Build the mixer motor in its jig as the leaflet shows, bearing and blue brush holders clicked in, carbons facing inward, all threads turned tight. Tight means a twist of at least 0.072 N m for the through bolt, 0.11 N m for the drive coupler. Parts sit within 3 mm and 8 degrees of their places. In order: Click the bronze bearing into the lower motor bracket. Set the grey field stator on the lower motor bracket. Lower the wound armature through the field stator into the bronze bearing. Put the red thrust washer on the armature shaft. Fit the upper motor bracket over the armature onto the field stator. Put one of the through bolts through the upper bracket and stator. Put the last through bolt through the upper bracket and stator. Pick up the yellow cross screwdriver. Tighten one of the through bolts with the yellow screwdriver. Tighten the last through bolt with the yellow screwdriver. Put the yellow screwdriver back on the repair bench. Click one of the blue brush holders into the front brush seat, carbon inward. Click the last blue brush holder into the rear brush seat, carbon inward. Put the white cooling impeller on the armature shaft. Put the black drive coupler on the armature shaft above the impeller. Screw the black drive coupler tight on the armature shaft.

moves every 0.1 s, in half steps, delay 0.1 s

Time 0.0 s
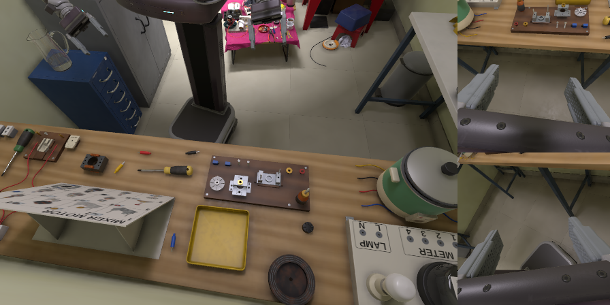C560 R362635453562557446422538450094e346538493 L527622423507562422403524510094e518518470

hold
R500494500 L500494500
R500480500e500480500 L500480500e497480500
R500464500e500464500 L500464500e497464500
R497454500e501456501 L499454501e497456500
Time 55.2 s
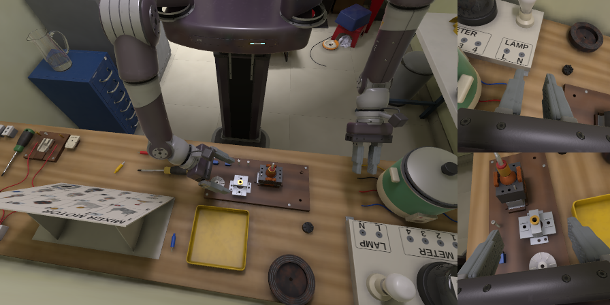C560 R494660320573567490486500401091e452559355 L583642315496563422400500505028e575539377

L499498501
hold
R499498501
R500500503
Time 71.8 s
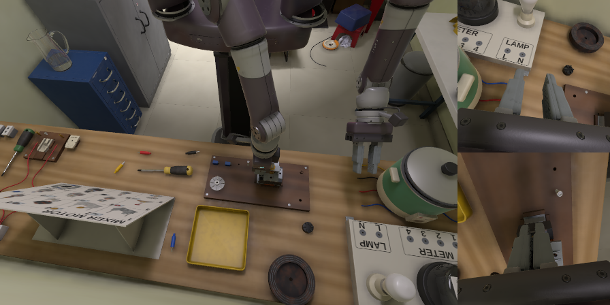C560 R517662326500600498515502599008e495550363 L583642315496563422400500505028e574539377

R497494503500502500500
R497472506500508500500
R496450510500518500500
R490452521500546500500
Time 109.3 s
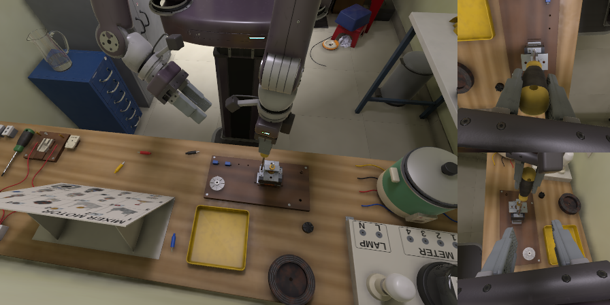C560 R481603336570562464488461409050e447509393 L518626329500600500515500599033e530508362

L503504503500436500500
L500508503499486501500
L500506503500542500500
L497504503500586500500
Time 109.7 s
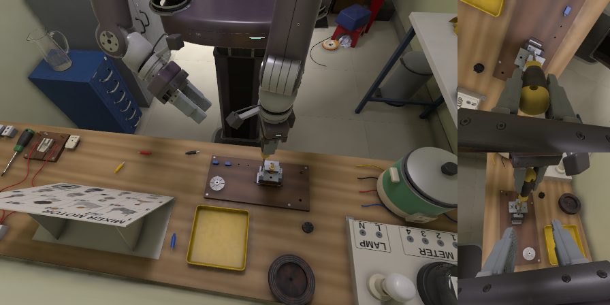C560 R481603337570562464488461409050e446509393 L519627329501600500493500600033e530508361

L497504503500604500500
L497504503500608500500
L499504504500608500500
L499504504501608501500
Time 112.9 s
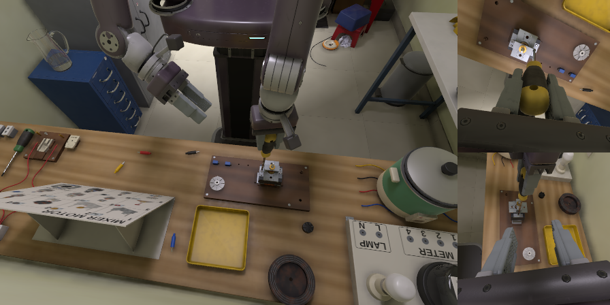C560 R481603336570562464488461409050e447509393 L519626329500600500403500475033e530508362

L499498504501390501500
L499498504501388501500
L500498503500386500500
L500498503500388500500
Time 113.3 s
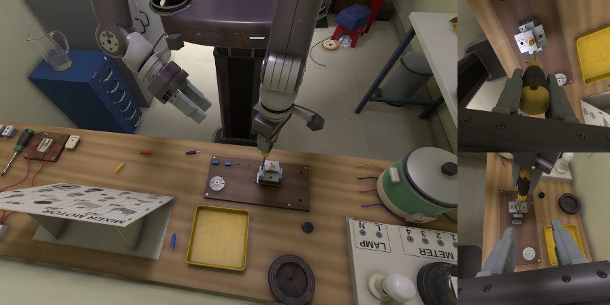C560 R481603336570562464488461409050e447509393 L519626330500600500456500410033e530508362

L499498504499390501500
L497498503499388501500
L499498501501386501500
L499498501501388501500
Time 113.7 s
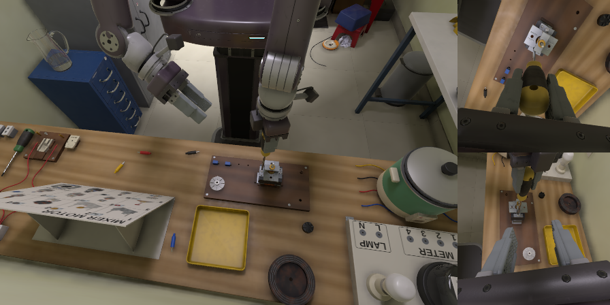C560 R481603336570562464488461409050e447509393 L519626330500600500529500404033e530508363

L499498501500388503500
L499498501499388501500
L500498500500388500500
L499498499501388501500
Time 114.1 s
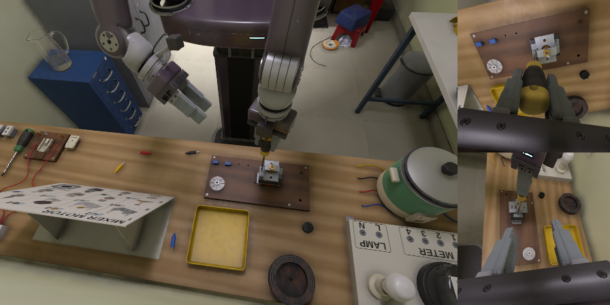C560 R481603336570562464488461409050e447509393 L518626329500600500595500469033e529508362

L500498500500386503500
L500498500499386501500
L500498500499388501500
L501498499500388503500
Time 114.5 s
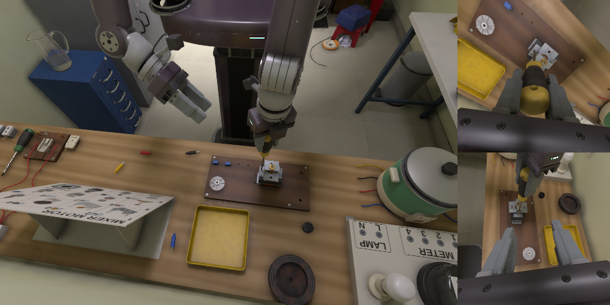C560 R481603336570562464488461409050e446509393 L518626329500600500585500553033e529508362

L503498500500388503500
L503500500500388500500
L501500501500388500500
L503500503500396500500
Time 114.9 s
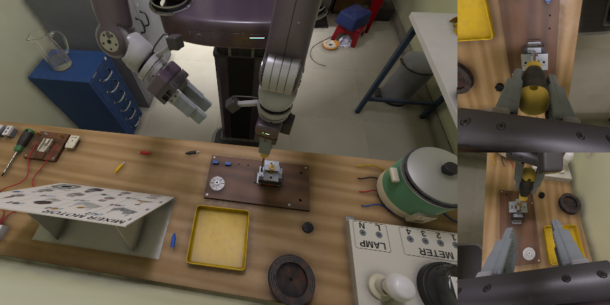C560 R481603336570562464488461409050e446509393 L518626328500600500526500597033e530508362

L503502503499434501500
L500506503499484501500
L499506501500542500500
L499504501500588500500
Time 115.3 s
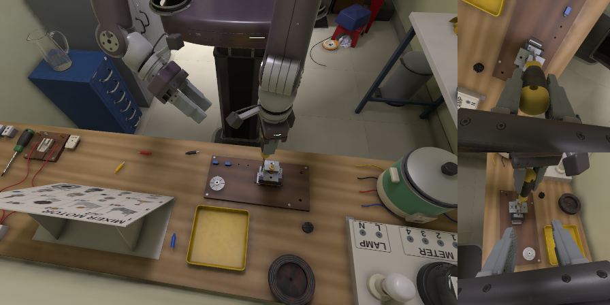C560 R481603337570562464488461409050e446509393 L519627329501600500501500600033e529509362

L497504503500606500500
L499504504500608500500
L499504504500608500500
L499504504501608501500
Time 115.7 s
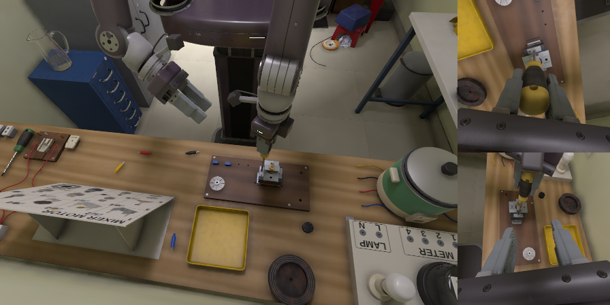C560 R481603336570562464488461409050e446509392 L518627329501600499572500569033e529509362

L499504504501608501500
L500504506500608500500
L498504507500608500500
L500504506500608500500
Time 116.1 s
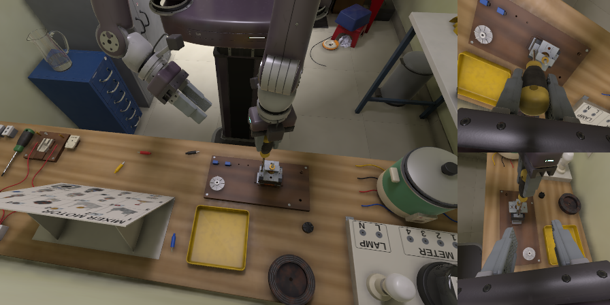C560 R481603336570562464488461409050e446509393 L518627329500600499600500494033e529509362

L500504506501608499500
L500504506501610499500
L503504506503608500500
L503504506503608500500
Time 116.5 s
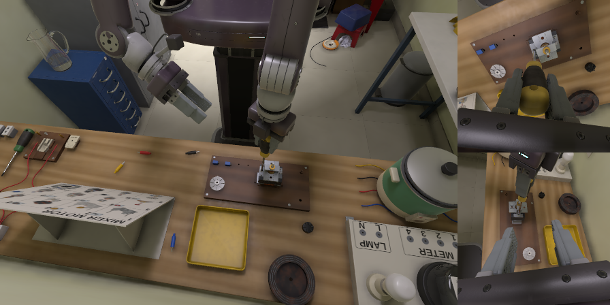C560 R481603336570562464488461409050e446509393 L518627329500600500565500424033e530509362

L503504506501610499500
L503504506501608499500
L503504506501608499500
L504504504501608499500
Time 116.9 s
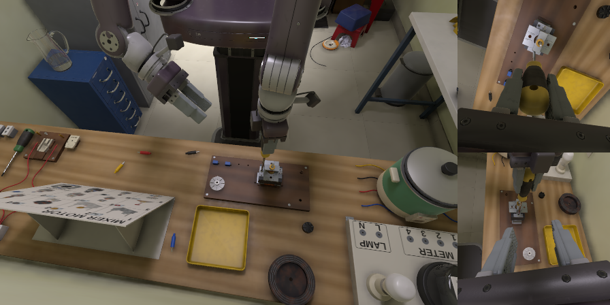C560 R481603336570562464488461409050e446509393 L519627329500600500488500401033e530509362

L504504504501610499500
L503504503501610499500
L503504503500608497500
L503504503499608499500
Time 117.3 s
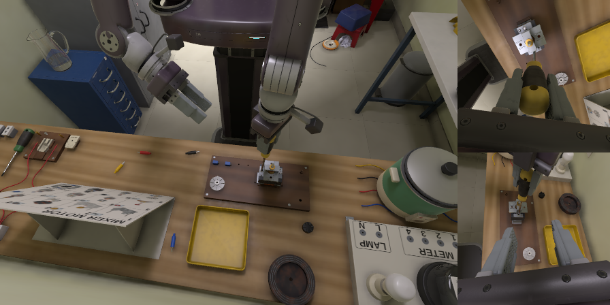C560 R481603336570562464488461409050e446509393 L519627329500600500419500441033e530509362

L503504503499608499500
L503502500501600499500
L501502501501562499500
L501502501500524500500
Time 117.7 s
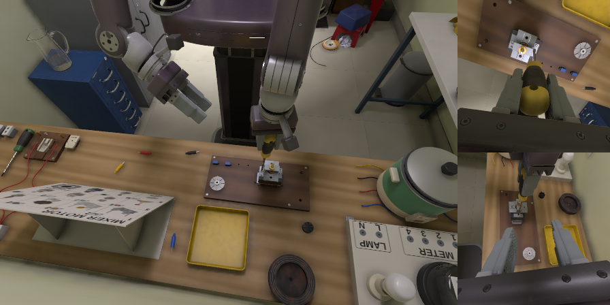C560 R481603336570562464488461409050e446509393 L519627329500600500400500503033e530509362

hold
hold
L501498504500484500500
L501492504500460500500
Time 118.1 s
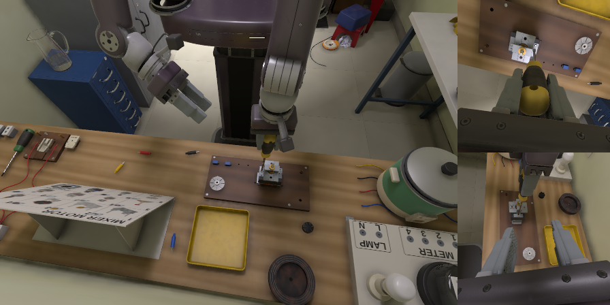C560 R481603336570562464488461409050e446509393 L519627329500600500400500500033e530509362

L501492504500428500500
L500494506500402500500
L500496506500392500500
L499498504501388501500
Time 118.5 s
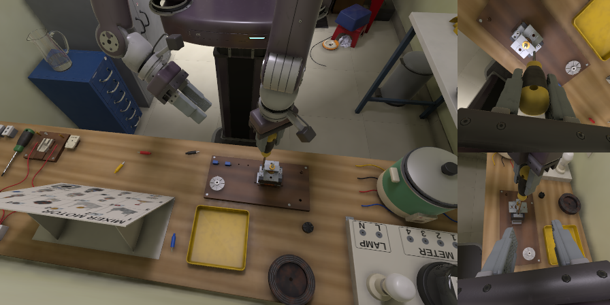C560 R481603336570562464488461409050e447509393 L519626330500600500422500437033e530508363

L499500501500388503500
L499500501500388500500
L499498504500388500500
L499498504501388501500
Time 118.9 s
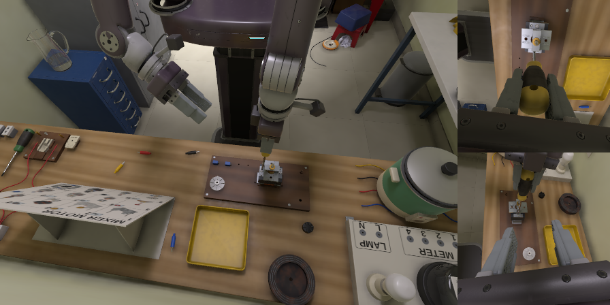C560 R481603336570562464488461409050e446509393 L519626330500600500497500400033e530508363

L499498501500388503500
L499498501499388501500
L499498501500388500500
L499498501501388501500
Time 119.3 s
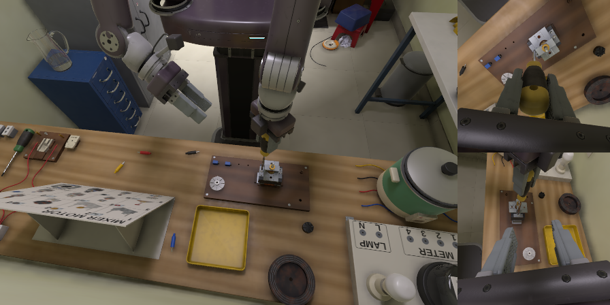C560 R481603336570562464488461409050e447509393 L518626330500600500574500433033e530508363

L500498500500388503500
L500498500500388503500
L500498500501388501500
L500498500500388500500
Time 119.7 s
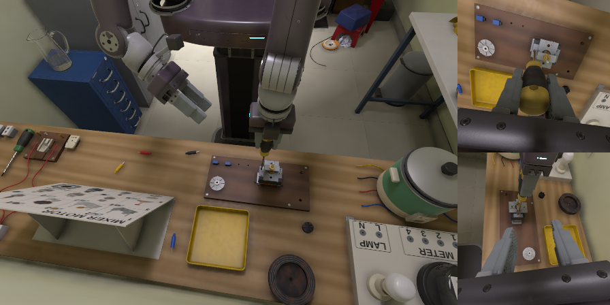C560 R481603336570562464488461409050e447509393 L518626329500600500599500513033e530508363

L500498500500388500500
L501498501499388501500
L503498500499388501500
L503498500500388503500
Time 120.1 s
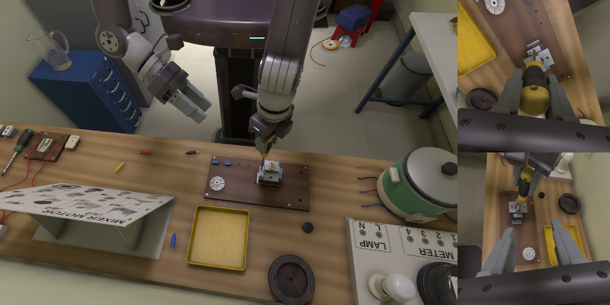C560 R481603336570562464488461409050e447509393 L518626329500600500555500583033e530509363

L503498500500388503500
L501500501500396500500
L501504501500434500500
L500506503500484500500
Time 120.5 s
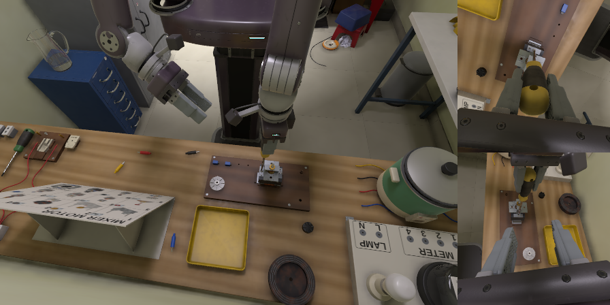C560 R481603336570562464488461409050e446509393 L519627329501600500488500599033e530509362

L499506501500542500500
L497504503500586500500
L499504504500604500500
L499504504501610501500
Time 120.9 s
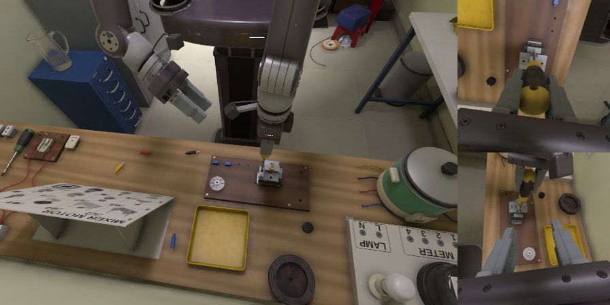C560 R481603337570562464488461409050e446509393 L518627329501600500529500596033e529509362

L499504504501608501500
L499504504500608500500
L497504506500608500500
L497504506500608500500
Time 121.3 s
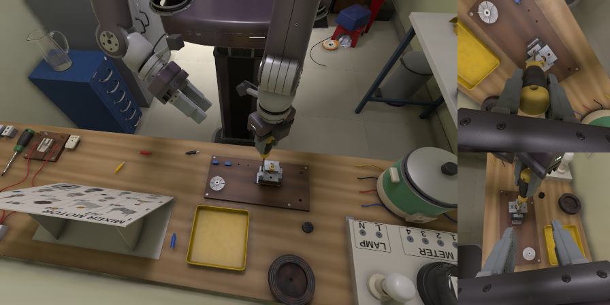C560 R481603336570562464488461409050e446509393 L518627329501600499594500535033e529509362

L500504506501608501500
L500504506503608500500
L500504506501608499500
L501504507501610499500
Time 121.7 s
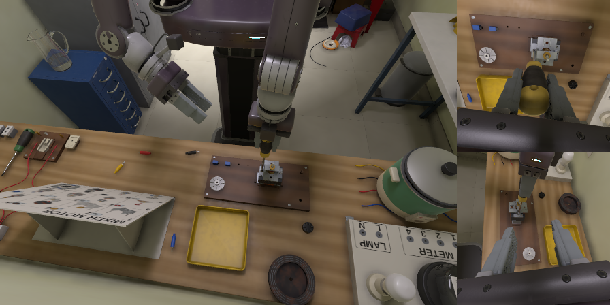C560 R481603336570562464488461409050e446509393 L518627329500600499589499455033e529509362

L503504506503608500500
L503504506503608500500
L503504506501608499500
L503502506501608499500
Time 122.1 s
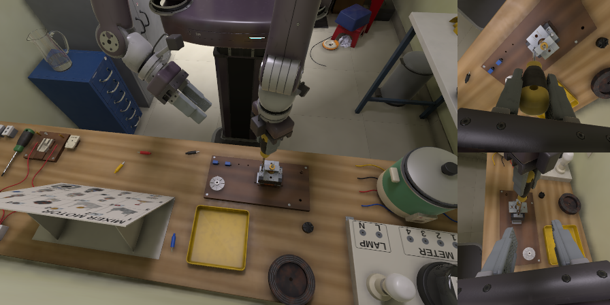C560 R481603336570562464488461409050e446509393 L519627329500600500529500404033e530509362

L503502506501608499500
L503502506501608499500
L504502504501608499500
L503502503501608499500
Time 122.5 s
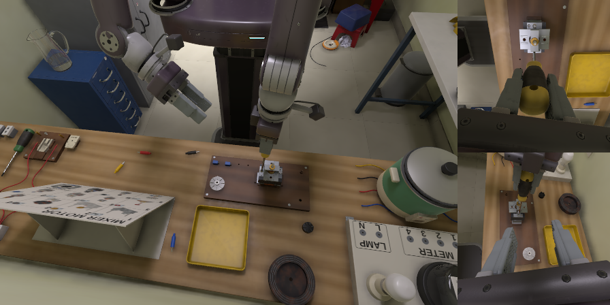C560 R481603336570562464488461409050e446509393 L519627329500600500459500409033e530509362

L503502503500608497500
L503502503500610497500
L503502503500610497500
L501502501501600499500
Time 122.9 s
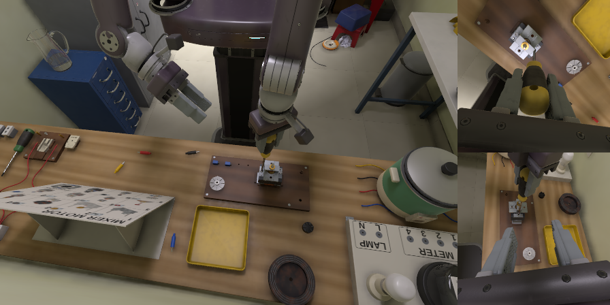C560 R481603336570562464488461409050e446509393 L519627329500600500402500478033e530509362

L501502501500562500500
L503502503500522500500
hold
hold
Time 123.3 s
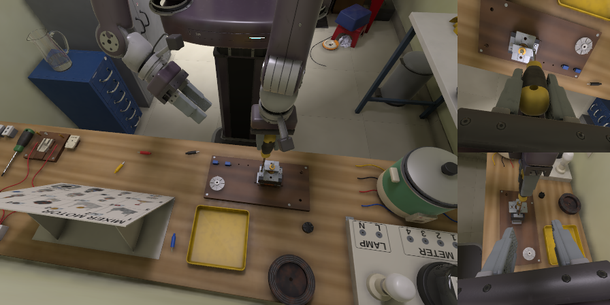C560 R481603336570562464488461409050e446509393 L519627329500600500400500505033e530509362

L500496503500484500500
L501492504500462500500
L501492504500430500500
L501494504500402500500
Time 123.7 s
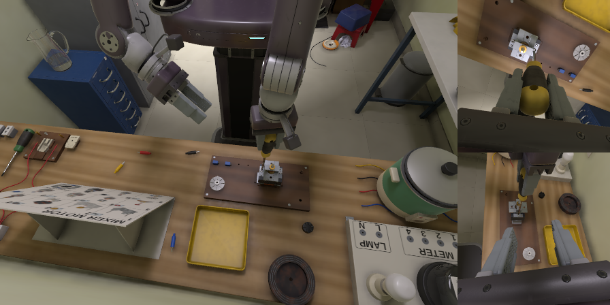C560 R481603336570562464488461409050e447509393 L519626329500600500403500475033e530508363

L499498504501390501500
L499498504501388501500
L500498503500388500500
L500498503499388501500
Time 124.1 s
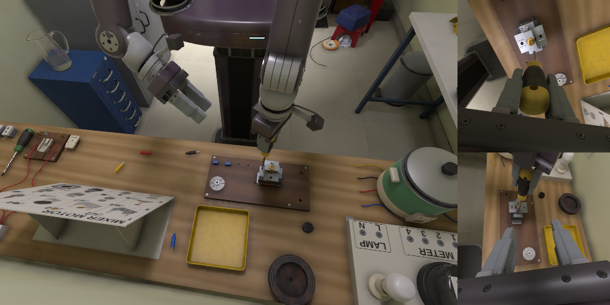C560 R481603336570562464488461409050e447509393 L519626330500600501446501416033e530508363

L499498504499388501500
L499498504501388501500
L499498501501388501500
L497498500501388501500
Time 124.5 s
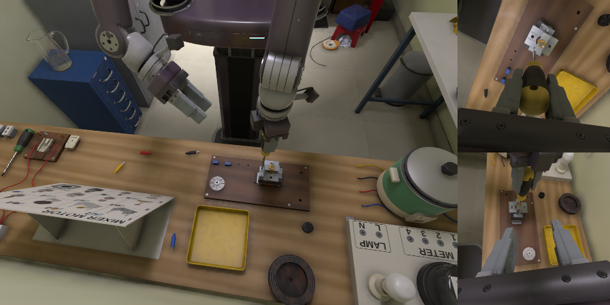C560 R481603336570562464488461409050e447509393 L519626330500600500539500408033e530508363

L499500501499388501500
L499500501499388501500
L499498501501388501500
L500498500501386501500
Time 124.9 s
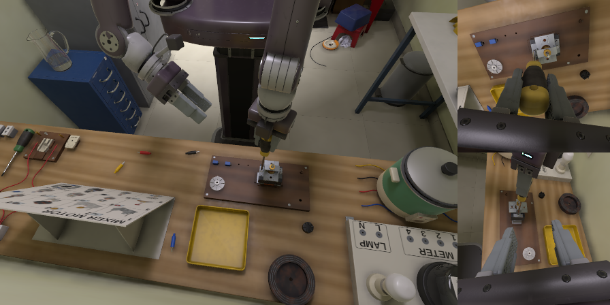C560 R481603336570562464488461409050e446509393 L518627330500600500591500459033e530509363

L500498500499388501500
L500498500499388501500
L500498500500388503500
L503498500500388503500
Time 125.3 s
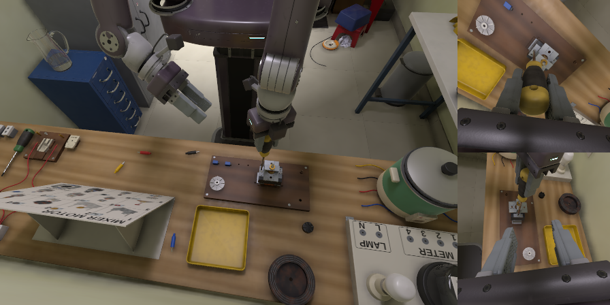C560 R481603336570562464488461409050e446509393 L518626329500600500585500552033e530509363

L503498500500388500500
L503498500500388500500
L501498501500388503500
L501500501500396503500
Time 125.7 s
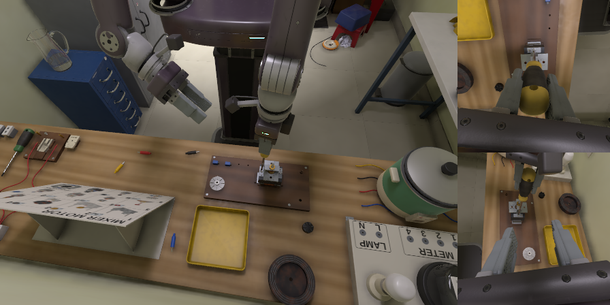C560 R481603336570562464488461409050e447509393 L518627329500600500515500599033e530509363

L501504501500436500500
L500508503500486500500
L500506503500544500500
L499504504500590500500
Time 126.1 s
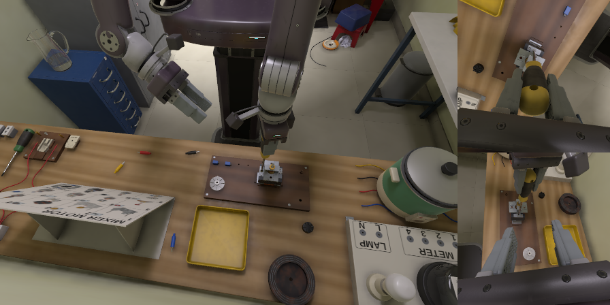C560 R481603337570562464488461409050e446509393 L519627329501600500502500600033e530510362

L499506504500610500500
L499506504500614500500
L499506504500614500500
L499506504500614500500
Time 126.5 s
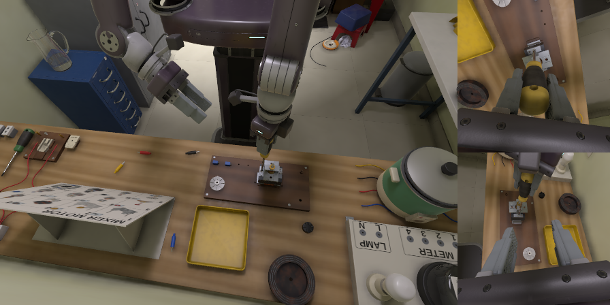C560 R481603337570562464488461409050e446509392 L518627329501600499576500565033e529509362

L499506504501614501500
L500506506503612500500
L500506506500612500500
L498506507500614500500
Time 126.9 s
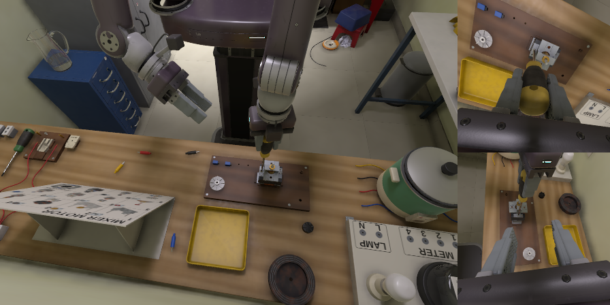C560 R481603336570562464488461409050e446509393 L518627329500600499599500486033e530509362

L500506506501616499500
L501506504503614500500
L503506506503614500500
L503506506501614499500
